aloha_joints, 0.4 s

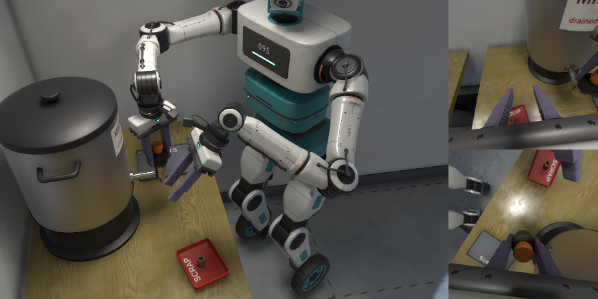R joints 91 10 -85 70 89 -95 -33, 525 -28 971, 0 0 -100, 100 6 0, 47. L joints 58 37 -45 110 -130 86 31, 582 141 1010, 59 -24 -77, -37 -93 0, 48. Torso joints 371. Base. Camera 954 859 1837, -46 -60 -66, -79 61 -1
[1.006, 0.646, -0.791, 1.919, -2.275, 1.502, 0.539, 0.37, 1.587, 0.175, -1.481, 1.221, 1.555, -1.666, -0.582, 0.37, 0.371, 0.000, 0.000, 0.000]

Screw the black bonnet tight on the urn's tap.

[1.006, 0.646, -0.792, 1.919, -2.275, 1.502, 0.539, 0.37, 1.567, 0.176, -1.489, 1.224, 1.541, -1.650, -0.581, 0.29, 0.371, 0.000, 0.000, 0.000]
